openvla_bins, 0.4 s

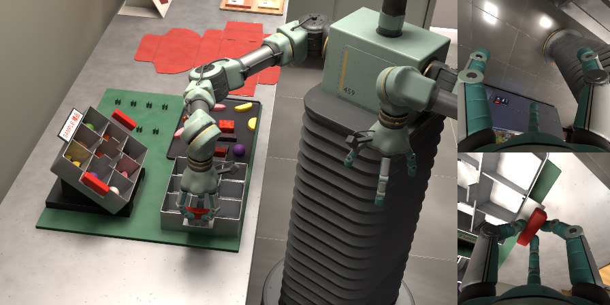R -74 150 1726, -5 81 59, -11 58 -80, 24, tips 0 -22 146, 16 10 145, -16 10 145. L 337 56 1553, -4 80 59, -76 -41 51, 142, tips 0 82 147, 71 -41 147, -71 -41 147. Base. Camera 1259, 4 -81 -59

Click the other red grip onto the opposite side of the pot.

128 134 134 128 127 127 17 128 128 128 128 128 128 128 128 128 128 128 128 128 128 128 255 128 128 128 128 128 128 128 128 128 128 128 128
